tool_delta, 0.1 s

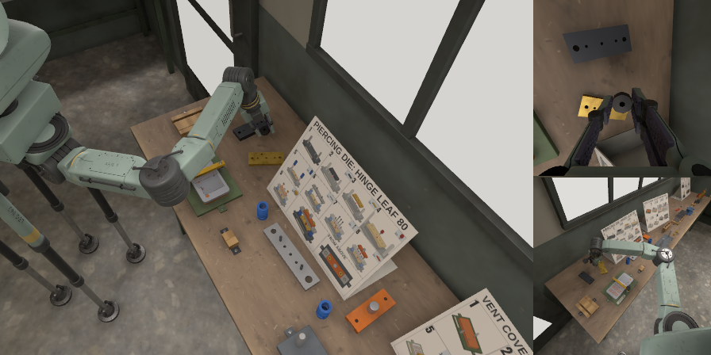R 16 973 870, 30 95 12, 88 -32 35, 30. Base. Camera 1892, 2 82 57, 100 -3 0

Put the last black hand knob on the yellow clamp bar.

R490473479502500445491 B500500500
